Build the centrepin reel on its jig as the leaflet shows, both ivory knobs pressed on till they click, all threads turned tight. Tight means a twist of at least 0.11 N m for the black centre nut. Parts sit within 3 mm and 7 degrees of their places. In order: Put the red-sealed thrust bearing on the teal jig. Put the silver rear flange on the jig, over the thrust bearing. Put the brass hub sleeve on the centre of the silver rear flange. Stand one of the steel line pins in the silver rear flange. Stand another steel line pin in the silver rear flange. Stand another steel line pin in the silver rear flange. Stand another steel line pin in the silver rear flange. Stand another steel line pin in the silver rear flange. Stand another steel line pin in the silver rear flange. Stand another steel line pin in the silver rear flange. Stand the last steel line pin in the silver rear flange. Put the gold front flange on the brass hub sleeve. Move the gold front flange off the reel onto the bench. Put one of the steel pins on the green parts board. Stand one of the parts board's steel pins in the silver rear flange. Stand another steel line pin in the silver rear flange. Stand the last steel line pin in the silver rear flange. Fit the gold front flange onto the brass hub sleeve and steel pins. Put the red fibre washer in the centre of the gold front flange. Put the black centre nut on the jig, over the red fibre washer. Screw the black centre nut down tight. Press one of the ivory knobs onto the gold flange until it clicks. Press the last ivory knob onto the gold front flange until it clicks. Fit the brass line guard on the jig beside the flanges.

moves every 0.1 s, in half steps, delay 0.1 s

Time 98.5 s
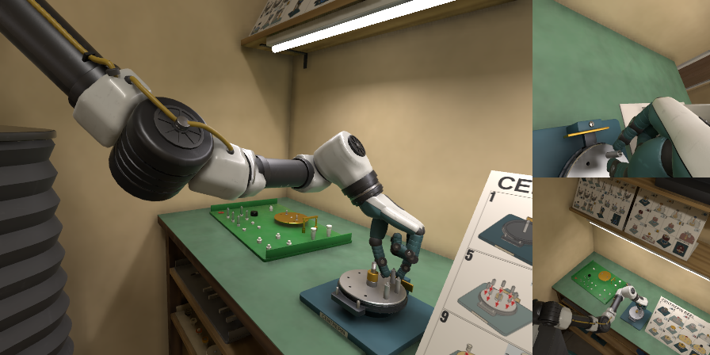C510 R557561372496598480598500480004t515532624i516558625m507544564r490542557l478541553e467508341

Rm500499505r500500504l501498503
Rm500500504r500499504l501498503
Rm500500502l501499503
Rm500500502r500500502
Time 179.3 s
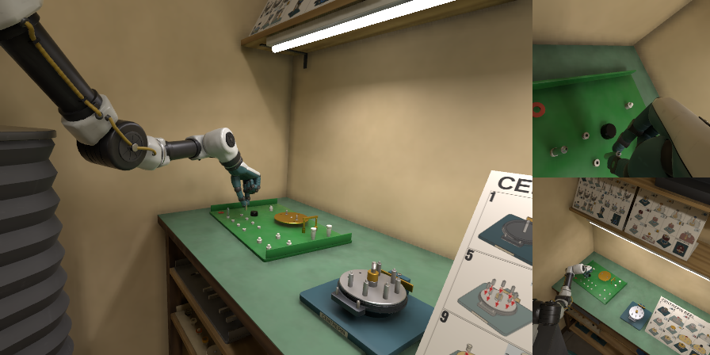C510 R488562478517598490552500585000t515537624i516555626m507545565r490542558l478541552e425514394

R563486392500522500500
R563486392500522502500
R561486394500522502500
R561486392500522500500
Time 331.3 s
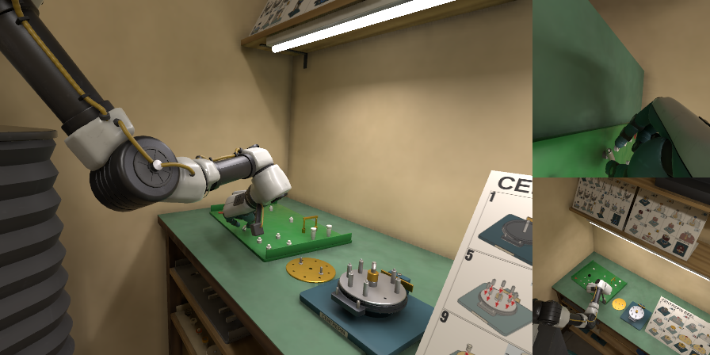C510 R485572454516571569403500522008t515531625i515563626m506544574r490540566l479539560e451519359

R498506500
R498504500
R498500500
hold
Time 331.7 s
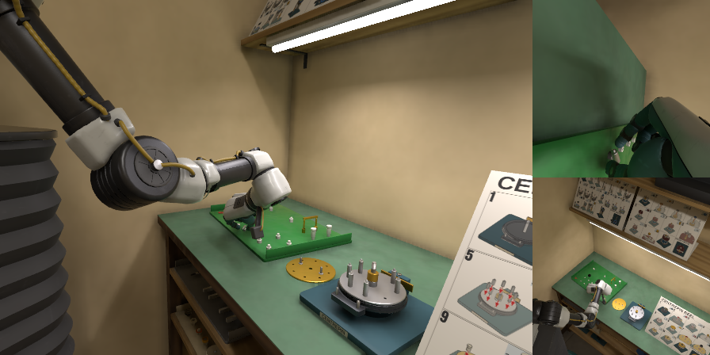C510 R485573454516571569403500522008t515531625i515563626m506544574r490540566l479539560e450519360

hold
Rt500506500i500494500
hold
Rt500506500i501493500
Rt500506500i501493500
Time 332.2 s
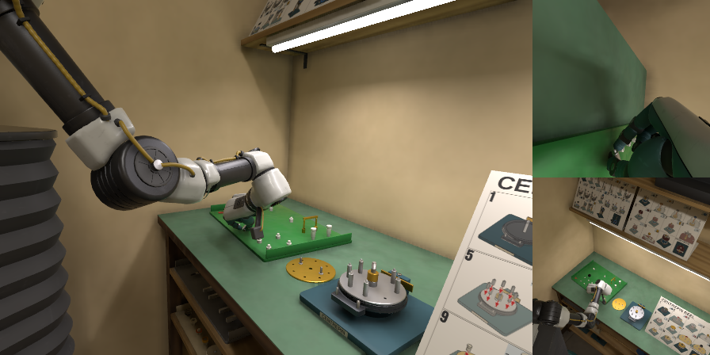C510 R485574454516571569403500522000t515536625i516558626m506544574r490540566l479539560e451519360

Rt500505500i501493500
Rt501504498i501494498l500500499
Rt501508496i501492496m500500497r500500497l500500497
Ri501493497l501500497
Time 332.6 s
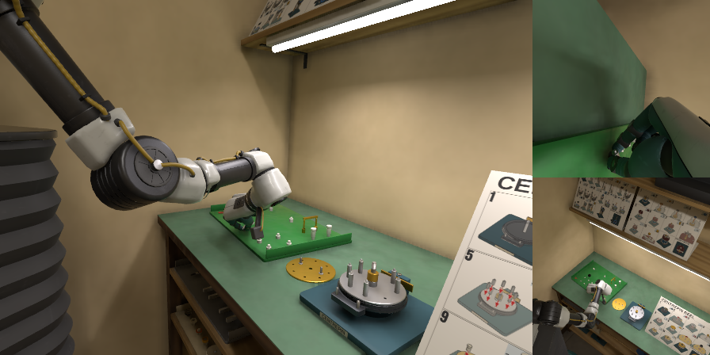C510 R485574454516571569403500522000t515537625i516555626m506544573r490540565l478539559e451519360

Rt501510497i502491497m500500497r500500497
Rm500500497r500500497l501501498
hold
Rt501509498m500500497r500500497l500500498
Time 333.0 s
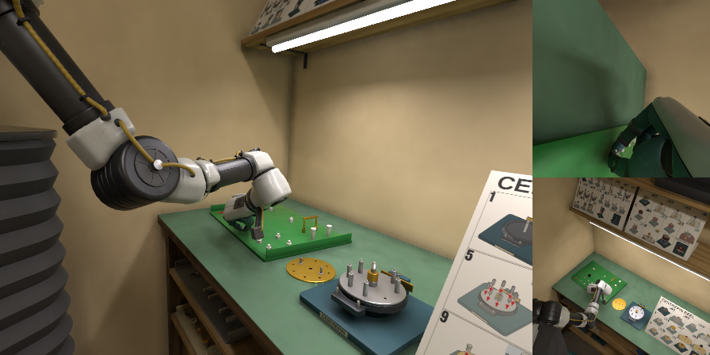C510 R485574454516571569403500522000t515538624i517555626m506544569r490540561l479540555e451519360

Rm500500497l500500498
hold
R498494500m500500497r500501498l500501498
R498488500
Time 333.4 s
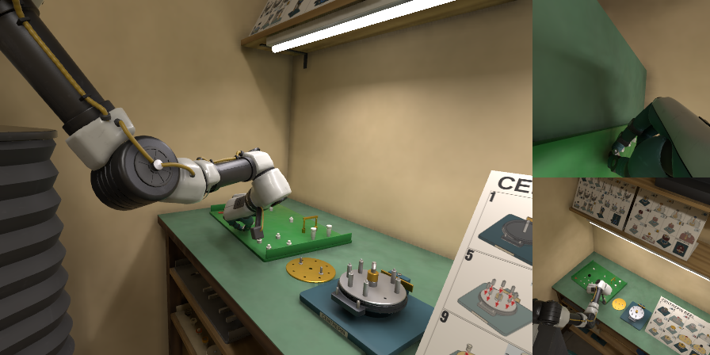C510 R485573454516571569403500522000t515538625i517555626m506544566r490540559l479540553e451519360

R498482500
R498478498r499501499
R496476499
R496474499
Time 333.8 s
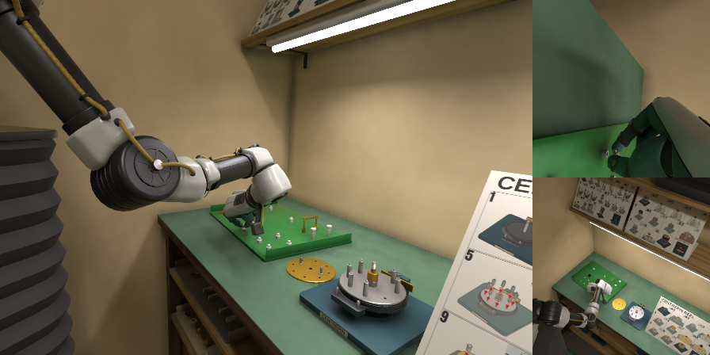C510 R485570454516571569403500522000t515538625i517555626m506544565r490542557l478541552e451519359

R496472499
R498468498
R498472498
hold
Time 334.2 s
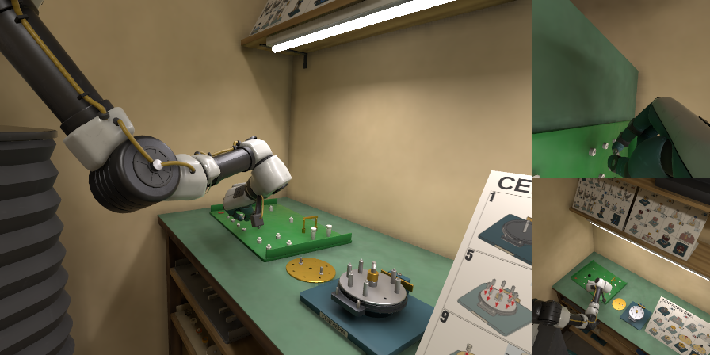C510 R485565454516571569403500522000t515538625i517555626m506544565r490542557l478541552e452519357

hold
hold
R498498502500498500500
R500502502500492500500
R502508500500484500500
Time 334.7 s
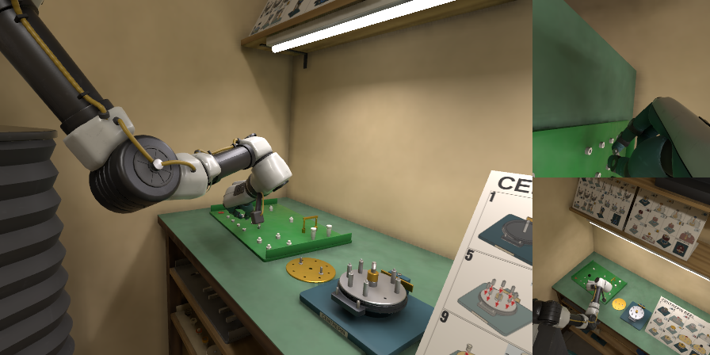C510 R485565454515571569402500522000t515538625i517555626m506544565r490542557l478541552e452518358

R504516497500478500500t502509497r500501500
R504518499500476498500
R502518500500476498500
R502512500500480500500
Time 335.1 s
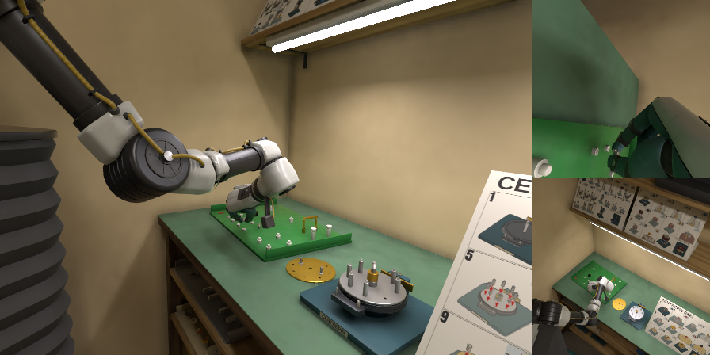C510 R485568454505571570400500507000t516538625i517556626m506544565r490542557l478541552e455515365

R500506498500486500500
hold
hold
hold
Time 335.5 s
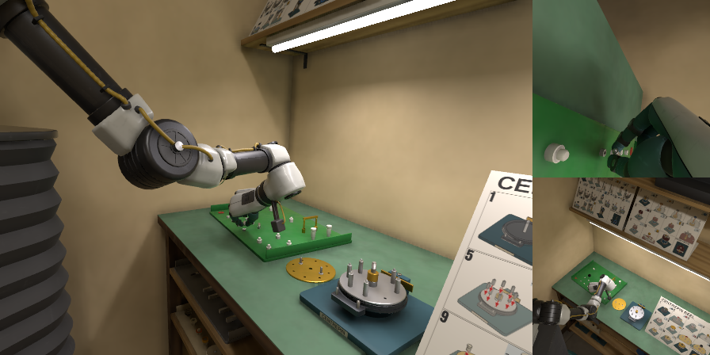C510 R486570454500571571400500499000t516538625i517556626m506544565r490542557l478541552e456513369

hold
hold
R496502501
R496506503
R496508503
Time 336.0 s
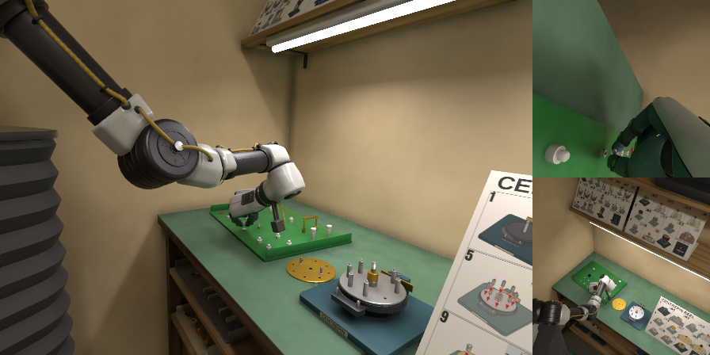C510 R485571454500571571400500499000t516538625i517556626m506544565r490542557l478541552e455513370

R498506500
R498506498
R498506498
R498504498
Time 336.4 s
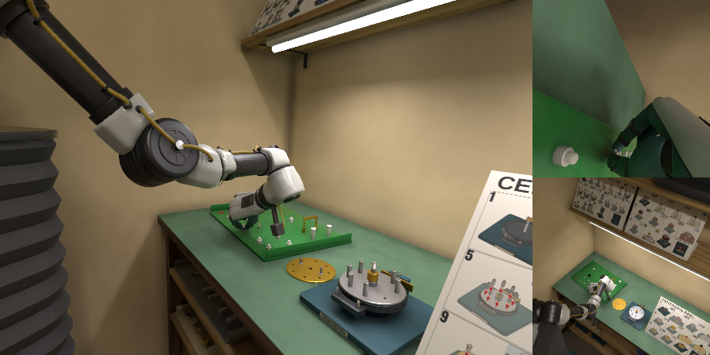C510 R485573454500571571400500499000t516538625i517556626m506544565r490542557l478541552e455512371

R498502498
R498500500
R498496498
hold
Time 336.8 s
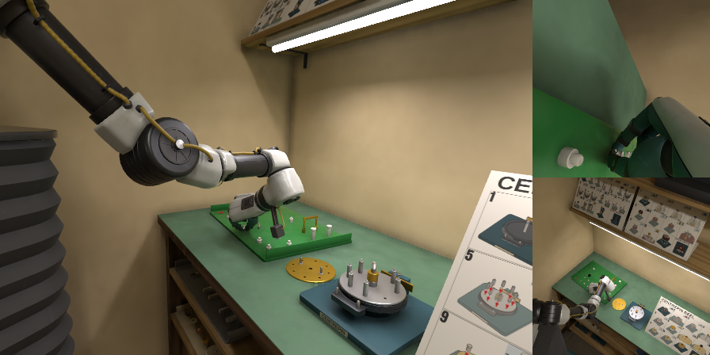C510 R485574454500571571400500499000t516538625i517556626m506544565r490542557l478541552e455512371

hold
R498496500
hold
hold
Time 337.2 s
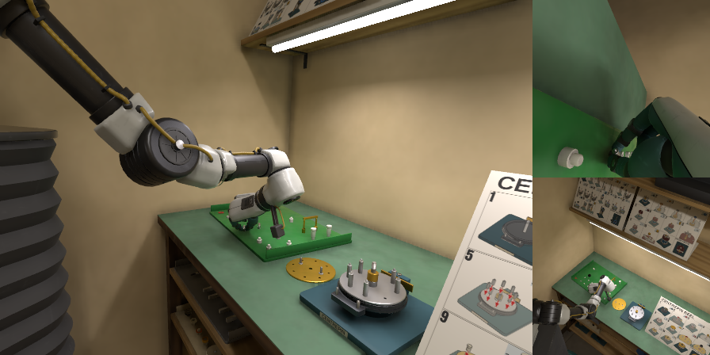C510 R485574454500571571400500499000t516538625i517556626m506544565r490542557l478541552e455512371

Rt502508498i500492498
Rt501503499i500497499
Rt500499500i500501500
Rt500497500i501503500
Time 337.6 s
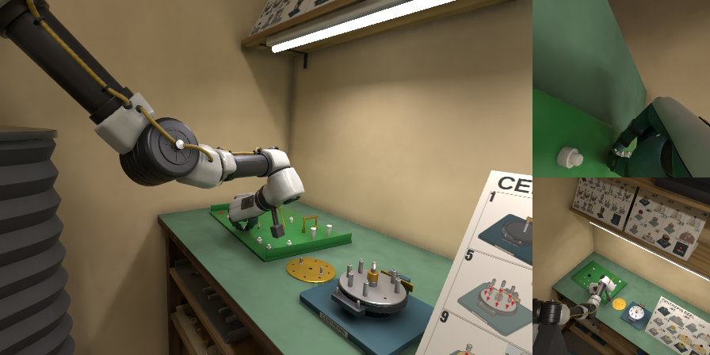C510 R485574454500571571400500499000t516537625i516557626m506544565r490542557l478541552e455512371

Rt500496500i500504500
Rt499493500i499507499m500499503r500499502l500499502
Rt500495499m500499505r500498504l501498503
Rt500497500i499503500m500500504r500497504l500499505
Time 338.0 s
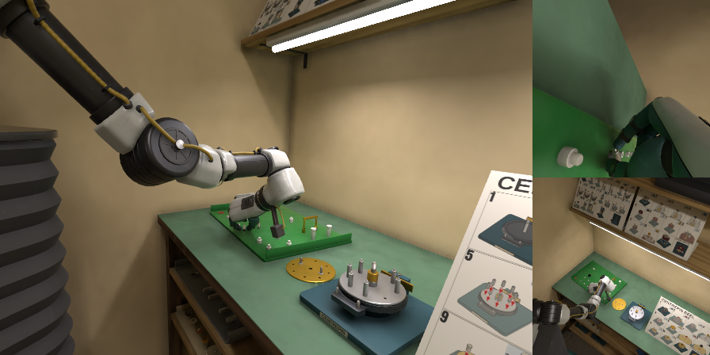C510 R485574454500571571400500499007t515531625i516563625m507543567r490541560l478540554e455512371

Rm500500502r500498503
Rm500500502r500500502l500500504
Rm500500502r500500502l501500502
Rm500500502r500500502
Rm500500502r500500502
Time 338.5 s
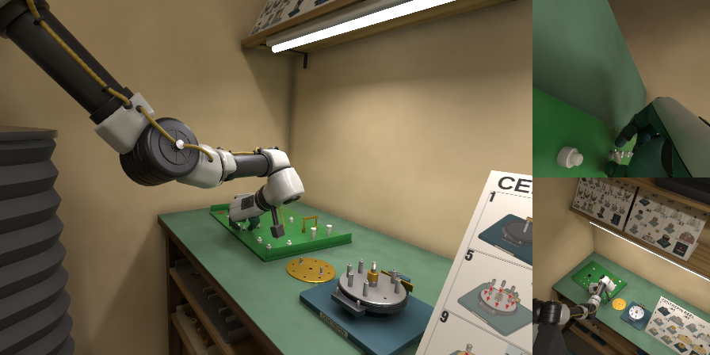C510 R485574454500571571400500499009t515530625i516564626m507543572r490539565l479539559e455512371

Rm500500502
R496492499m500500502r500501501
R496480499m500501502r500501501
R498468498
R498464498
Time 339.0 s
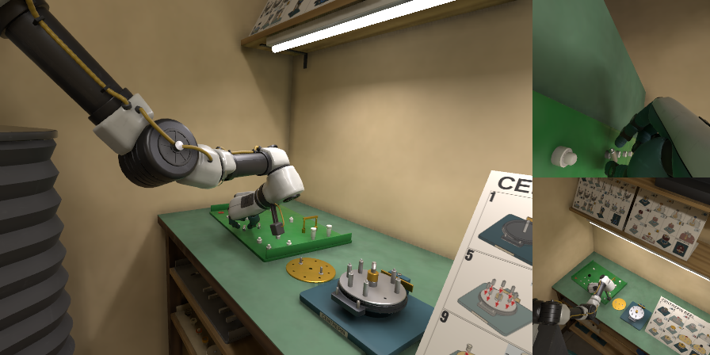C510 R485571454500571571400501499009t515530625i515564626m507544574r490540566l479540559e455513370

R496468499
R496480501
hold
R498496500
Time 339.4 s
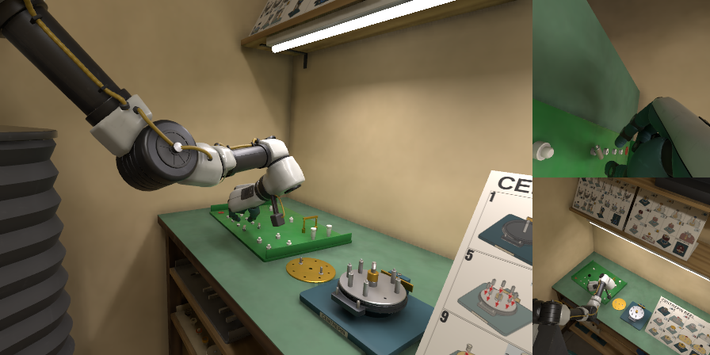C510 R485567454500571571400500499009t515530625i515564626m507544574r490540566l479540559e456513368

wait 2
R498496498500502502500
R498496498501506506500
R498496498500514514500
R498494498499520520500
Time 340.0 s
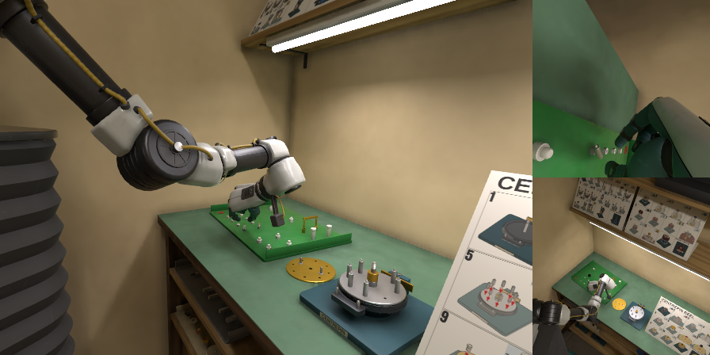C510 R485567454500571571400498502009t515530625i515564626m507544574r490540566l479540559e456513367

R498494498499526524500
R498494498500528526500
R496494499500530528500
R498494498500530530500
